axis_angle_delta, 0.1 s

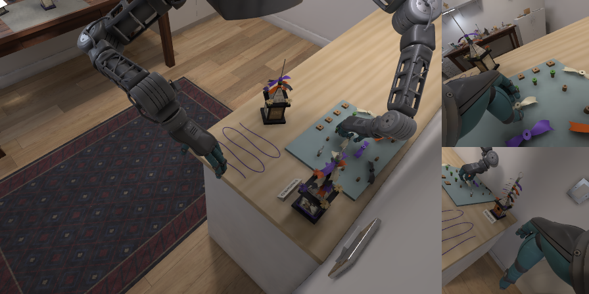R 412 -385 1016, 1 0 -100, 78 63 0, 96, tips 15 -12 123, 21 106 124, 4 106 125, -13 107 122. L 432 184 846, -8 23 -97, 95 31 0, 27, tips 15 -25 124, 24 -68 126, 7 -68 125, -10 -40 66. Base. Camera 815 -533 1612, -55 28 -79, 43 90 1

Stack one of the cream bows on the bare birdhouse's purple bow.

right position: 0.0 0.0 0.0; thumb: 0.0 0.0 0.0; ring: 0.0 0.0 0.0
left position: 0.1 0.0 -0.3; rotation: -0.98 -0.04 -0.22 0.3; gripper: 2.7; thumb: 0.0 0.0 0.0; index: 0.0 0.0 0.0; middle: 0.0 -0.1 0.0; ring: 0.0 0.0 0.0
base: 0.0 0.0 0.0
